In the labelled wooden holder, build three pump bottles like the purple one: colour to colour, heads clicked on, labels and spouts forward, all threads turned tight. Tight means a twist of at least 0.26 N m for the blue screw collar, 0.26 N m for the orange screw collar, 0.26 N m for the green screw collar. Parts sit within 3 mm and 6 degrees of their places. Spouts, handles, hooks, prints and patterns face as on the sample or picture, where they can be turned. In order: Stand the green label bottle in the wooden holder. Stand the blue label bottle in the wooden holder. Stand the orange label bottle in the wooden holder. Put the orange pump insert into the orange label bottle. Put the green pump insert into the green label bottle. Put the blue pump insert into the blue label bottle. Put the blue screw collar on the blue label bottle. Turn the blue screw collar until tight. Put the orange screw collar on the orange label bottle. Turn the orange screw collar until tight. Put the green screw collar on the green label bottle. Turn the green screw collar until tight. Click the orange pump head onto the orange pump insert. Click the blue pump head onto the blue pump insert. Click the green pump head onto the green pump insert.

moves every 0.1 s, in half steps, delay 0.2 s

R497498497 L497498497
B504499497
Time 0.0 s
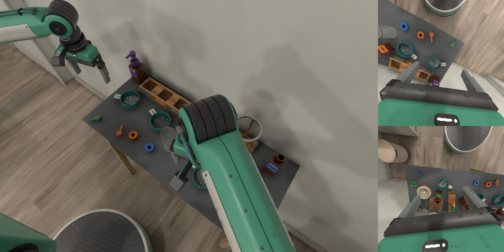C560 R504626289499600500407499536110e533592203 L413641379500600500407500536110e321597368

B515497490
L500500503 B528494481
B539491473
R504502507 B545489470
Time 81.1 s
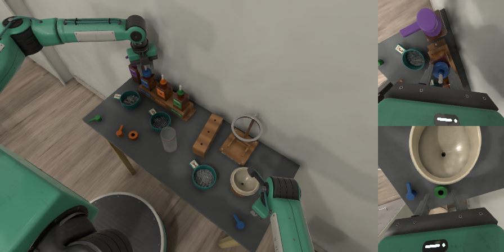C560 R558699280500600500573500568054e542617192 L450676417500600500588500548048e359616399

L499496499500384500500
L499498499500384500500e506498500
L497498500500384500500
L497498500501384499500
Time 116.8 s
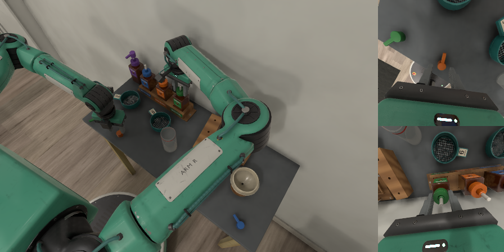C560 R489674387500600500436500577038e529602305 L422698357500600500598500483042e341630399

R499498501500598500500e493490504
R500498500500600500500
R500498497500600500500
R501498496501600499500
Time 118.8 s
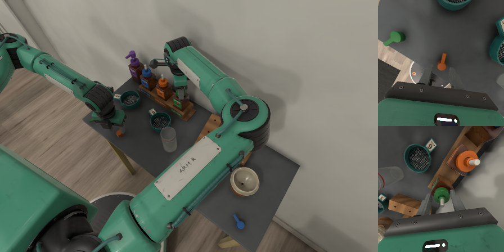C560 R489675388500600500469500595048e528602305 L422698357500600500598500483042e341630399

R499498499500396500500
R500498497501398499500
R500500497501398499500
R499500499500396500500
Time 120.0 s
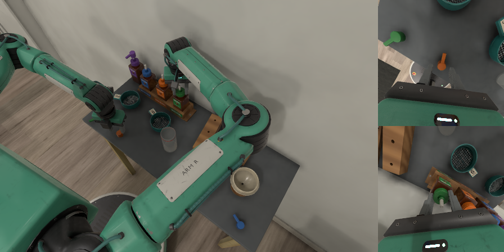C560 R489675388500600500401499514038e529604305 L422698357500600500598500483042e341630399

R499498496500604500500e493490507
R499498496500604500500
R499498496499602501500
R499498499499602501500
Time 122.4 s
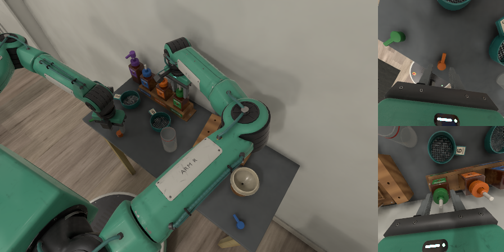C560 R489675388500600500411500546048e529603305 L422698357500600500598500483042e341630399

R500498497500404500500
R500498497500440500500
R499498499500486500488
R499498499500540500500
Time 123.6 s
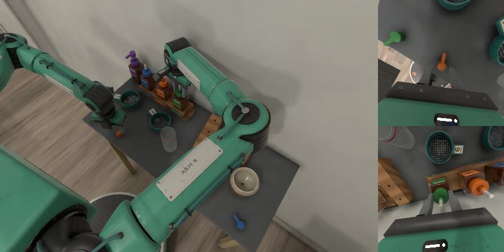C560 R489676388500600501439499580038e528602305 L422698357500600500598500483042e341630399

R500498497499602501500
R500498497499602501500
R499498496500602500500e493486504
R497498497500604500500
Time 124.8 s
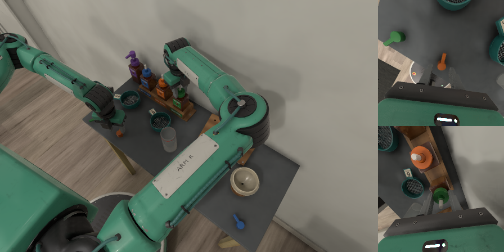C560 R489676388500600501569499572048e527598306 L422698357500600500598500483042e341630399

R499498499500398500500e500512503
R500498497500396500500
R500498497500396500500
R499500499500398500500
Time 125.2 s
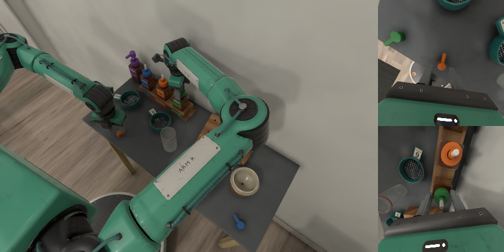C560 R489676388500600501498499600048e528601305 L422698357500600500598500483042e341630399

R499498499499396499500
R499498499499396499500e497504503
R499498499500398500500
R500498497500398500500
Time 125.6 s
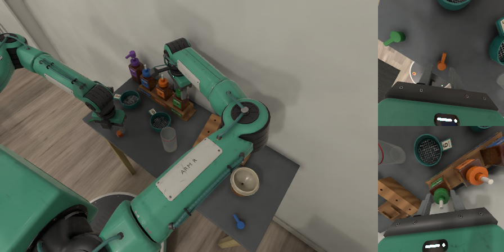C560 R489676388500600500435500576048e528603306 L422698357500600500598500483042e341630399

R500500497500396500500
R500500497500398500500
R500498500500406500500
R500498497500440500500
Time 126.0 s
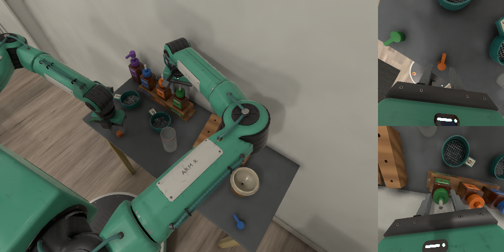C560 R489676388500600500400500507048e529605305 L422698357500600500598500483042e341630399

R500498497501486499487
R500498497501540499500e496494504
R499498499500582500500
R499498499500600500500
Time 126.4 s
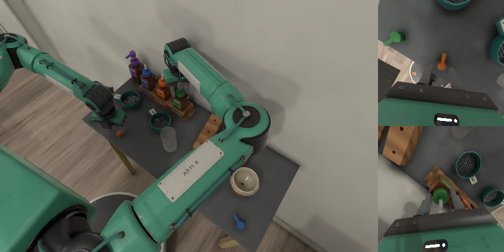C560 R489676388500600501402500478038e529605305 L422698357500600500598500483042e341630399

R499498499500604500500
R500498497500604500500e493492507
R500498497500604500500
R500498497500604500500
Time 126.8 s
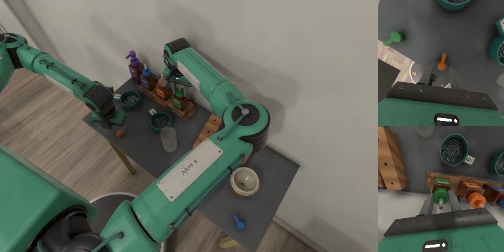C560 R489676388500600500419500558038e529604305 L422698357500600500598500483042e341630399

R497498497500602500500e496492501
R497498497500602500500
R499498496500604500500
R500498497499604501500e496492501
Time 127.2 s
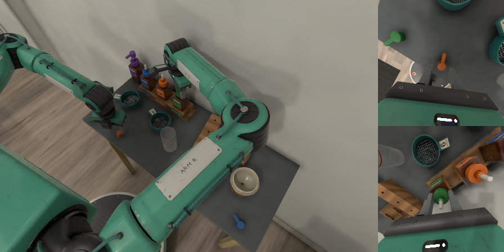C560 R489676388500600500483500599038e528601306 L422698357500600500598500483042e341630399

R500498497500602503500
R497498497500602500500
R499498496500596500500
R499498496499560501500
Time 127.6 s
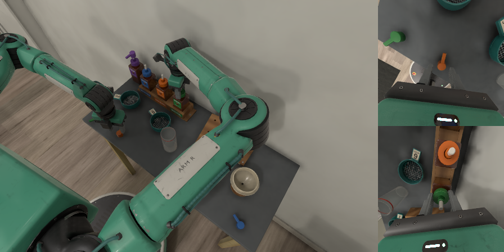C560 R489676388500600501550499587038e527599306 L422698357500600500598500483042e341630399

R499498496499522501500
hold
hold
R499498496499456501510e497506506
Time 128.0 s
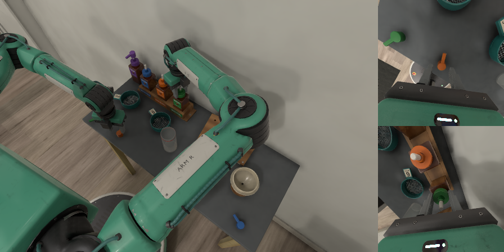C560 R489676388501600501578499563038e527599306 L422698357500600500598500483042e341630399

R499498496499416501500
R500498497500402500500
R500498500500402500500
R500498500500402500500
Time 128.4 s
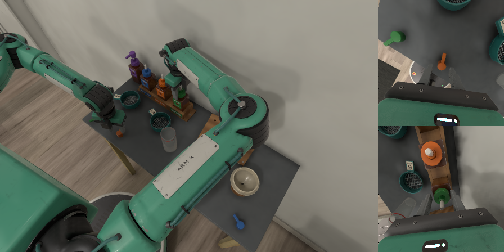C560 R489676387500600500538500592048e528600306 L422698357500600500598500483042e341630399

R499498499500402500500e497510506
R500498497499400499500
R500498497500402500500
R499498499500402500500
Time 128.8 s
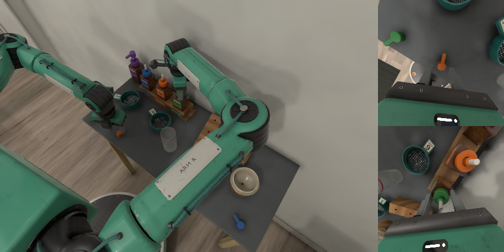C560 R489676388500600500474500597048e528602306 L422698357500600500598500483042e341630399

R499498499500408500500
R500498497500444500500
R501498499501488499487
R499498499501540499500e493492507
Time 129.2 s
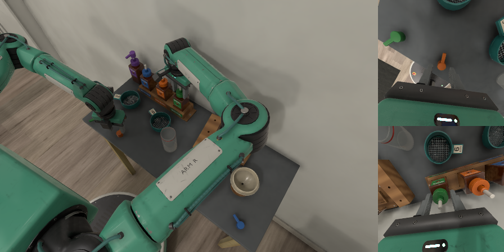C560 R489676388500600500418500557048e529604305 L422698357500600500598500483042e341630399

R499498499500580500500
R500498497500596500500
R500498497500600500500
R497500497501600501500
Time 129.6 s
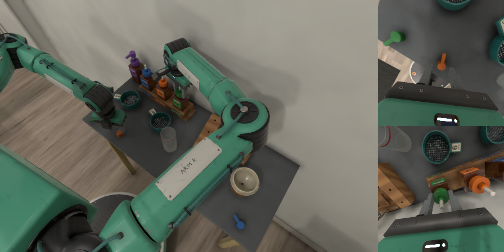C560 R489676388500600500445500584038e528602306 L422698357500600500598500483042e341630399

R500498497500488500500
hold
hold
hold
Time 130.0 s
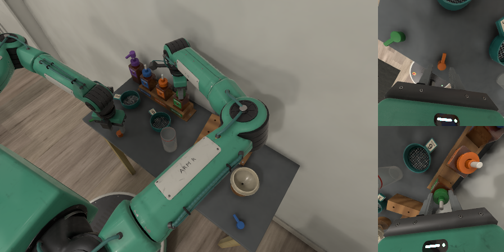C560 R489676388500600500467500594038e528603306 L422698357500600500598500483042e341630399

hold
R500498497500508500494
R500498497500518500500
R500498497500520500500
R500498497500522500500
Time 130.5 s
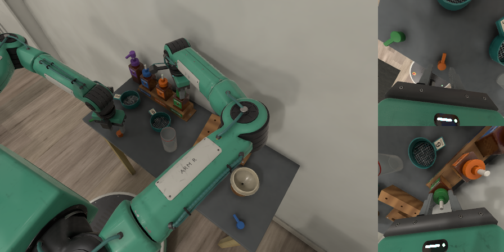C560 R489676388500600500471500596037e528603306 L422698357500600500598500483042e341630399

R500498497500526500500
R500498497500496500500
hold
hold
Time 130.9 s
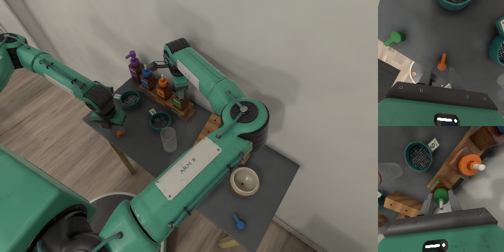C560 R489676388500600500482500598037e528603306 L422698357500600500598500483042e341630399

hold
hold
R500498497500500500511 L500518497500502500500
R500494497 L500536497
R499474499 L500538497500502500500
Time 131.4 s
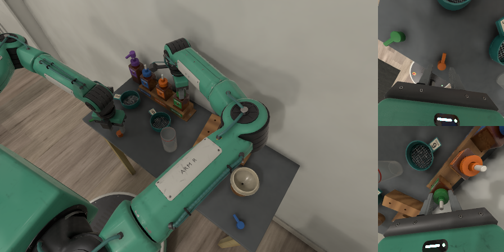C560 R489676388500600500477500597049e528603306 L422699357500600500598500482042e341631399

R499450499 L501528499500502500469
R500428494500502500500 L499514499
R503416491500506500494 L499502499
R508416480500510500500
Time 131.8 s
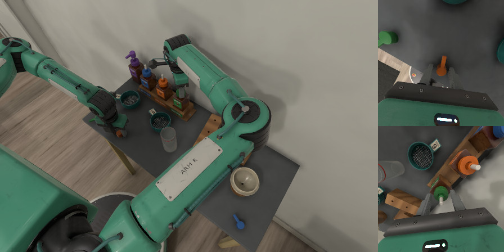C560 R489669388500600500477500597048e529599304 L422706357500600500598500481024e341635398

R514428466500512500500
R522448449500514500500e525468457
R529468433500516500500
R537492416500520500500
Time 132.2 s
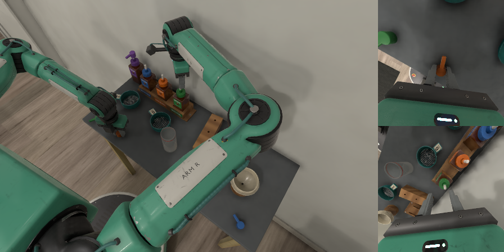C560 R492652381500600500486500599042e532590297 L422706357500600500598500481024e341635398

R541512403500524500500
R546524396499528499500
R548532391497530500500
R548536391499532501500e543518396
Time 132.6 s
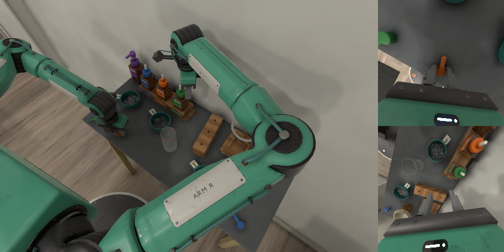C560 R499652363500600501501499600042e543590278 L422706357500600500598500481024e341635398

R548536391500534500500e536518392
R548534391500536500500
R548534391497536500500
R547534392497536500500
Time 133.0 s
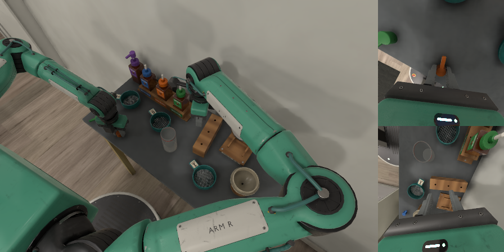C560 R510660339500600501526499596042e552595253 L422706357500600500598500481024e341635398

R547536392500536500500
R548534391500534500500
R547534389499534499500
R546536391499534499500
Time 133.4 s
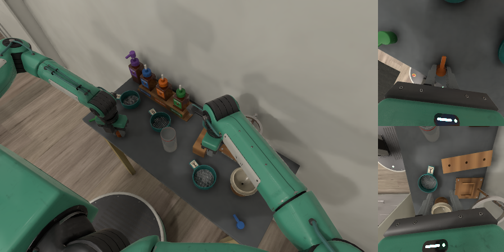C560 R520669315500600501552499586042e553604225 L422706357500600500598500481024e341635398

R547536392499532499500
R548536391499530501500
R546538393499528501500
R543546399499524499500e442536399
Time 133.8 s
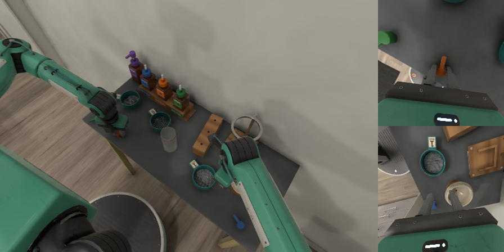C560 R532678288500600500573500568042e545614196 L422706357500600500598500481024e341635398

R539554409499520499500e445534419
R528558435499516499500e461522445
R517558457499512499500
R508546480500508500500
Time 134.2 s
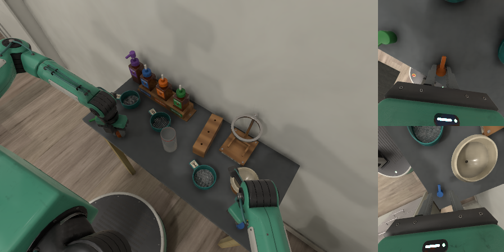C560 R540688270499600500583500556042e533621178 L422706357500600500598500481024e341635398

R503532491
R500516497
R497504500 L497500500501500499500
hold
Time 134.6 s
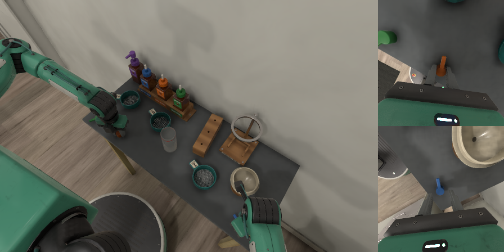C560 R542698266499600500585501552042e532621176 L422706357500600500598500481024e341635398

R497498500
hold
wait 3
R496496501
hold
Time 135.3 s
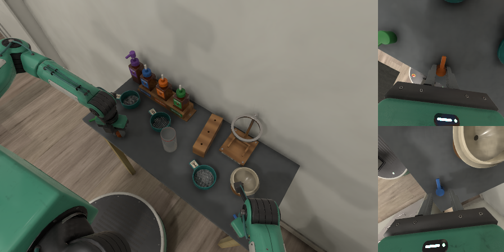C560 R542698266499600500585501552042e532621177 L422706357500600500598500481024e341635398

hold
R497498500
hold
L499496499
L499478499500496500500
L501456501500492500500
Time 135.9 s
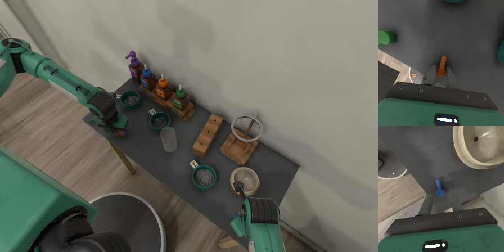C560 R541698267499600500585501552042e532621177 L422705357500600500598500481024e341635398

L511434514500476500500
L524424527500458500500
L537424539500444500500
L544432546500434500500e526466505
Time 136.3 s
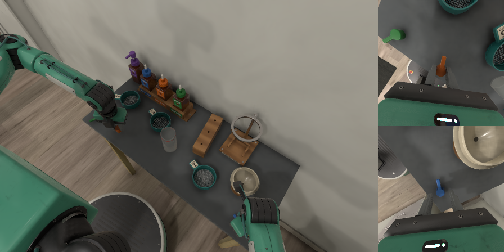C560 R541698267499600500585501552042e532621177 L426690361500600500600500505024e342629399

L549444548500430500500
L549452548500432500500
L547458549500432500500
L544460549501432499500
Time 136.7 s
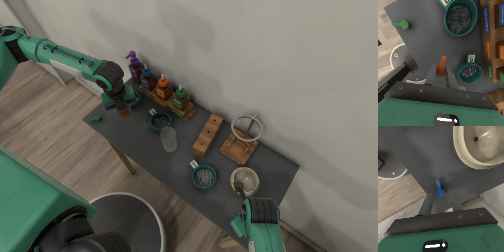C560 R541698267499600500585501552042e532621177 L436680370500600499587500549024e348623400

L546462548501432499500
L544462546501430501500e541476498
L547460546500430500500
L549460550501432499500
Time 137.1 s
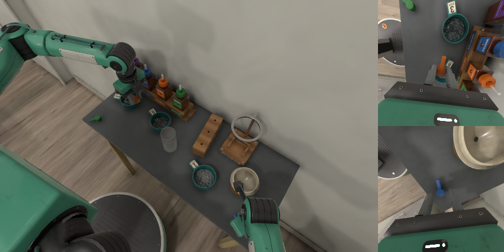C560 R541698267499600500585501552042e532621177 L447672381499600500551501586024e356619400

L550458555501432499500
L554456556501432499500
L554460556501440499500
L551466553501450501500e556476485
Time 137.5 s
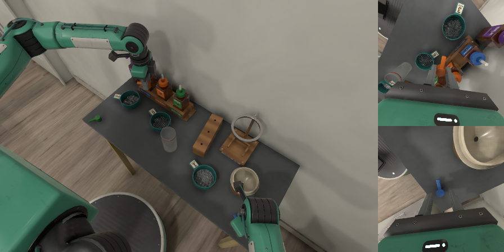C560 R541698267499600500585501552042e532621177 L459662393500600499500501600024e366615398

L541480543503464500500e549482487
Re503502503 L530494532501478499500e535494490
L514506517501490499500
L503510506
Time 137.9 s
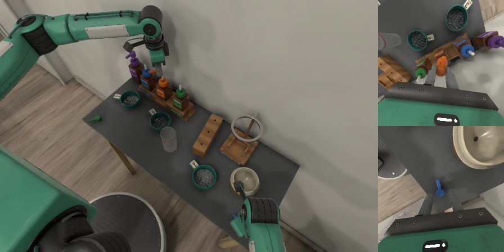C560 R541698267499600500585501552042e532620177 L469659403500600500471500596024e376611395

L499506501
hold
L496500499
hold
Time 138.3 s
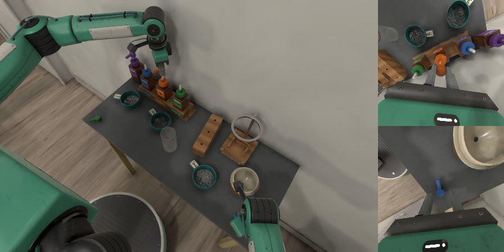C560 R541698267499600500585501552042e532621177 L469660403500600500471500596024e377612395

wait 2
L497506497
L497512497499498499500
L496512499499490499500
L496508499500482500500
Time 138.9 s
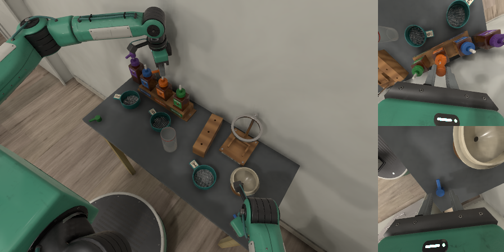C560 R541698267499600500585501552042e532621177 L469661403500600500471500596024e377613395

L496504499500478500500
L494502500500476500500
L496502499500476500500
L496502496500476500500
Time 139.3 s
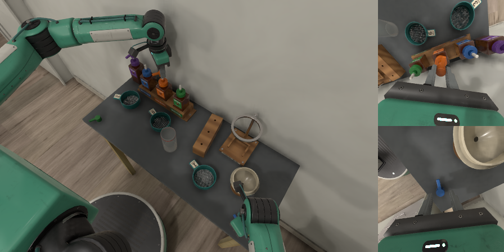C560 R541698267499600500585501552042e532621177 L469663403500600500458500591024e376614395

L499502496500476500500
L501502499500476500500
L500502500499478501500
L499504501500476500500e507498499
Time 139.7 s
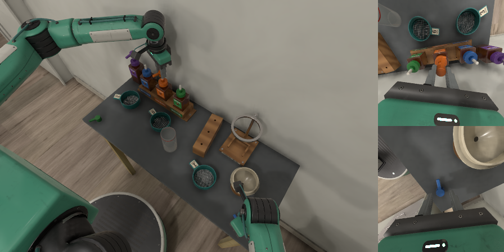C560 R541698267499600500585501552042e532621177 L469663403500600500442500581024e377615395

L496504501500476500500
L494504500500476500500
L496506499500476500500
L496506499500478500500
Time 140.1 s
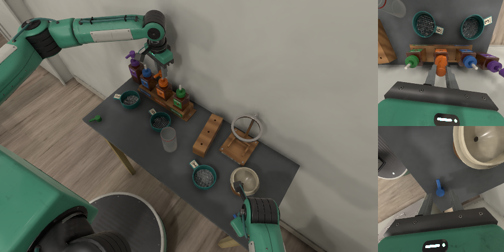C560 R541698266499600500585501552042e532621177 L469663403500600500428500570024e377614395

hold
L496506499500496500500
hold
hold
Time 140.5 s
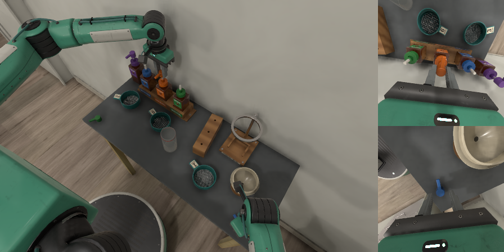C560 R541698266499600500585501552042e532621177 L469663403500600500420500560024e377615395

L497514500
L499524501
L497530500
L497536500
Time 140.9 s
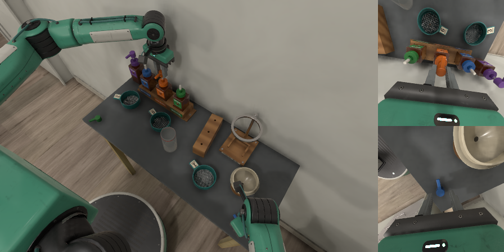C560 R541698266499600500585500552042e532621177 L469663403501600500420500560024e377615395

L497540500
L497542500
L497544500
L497544500
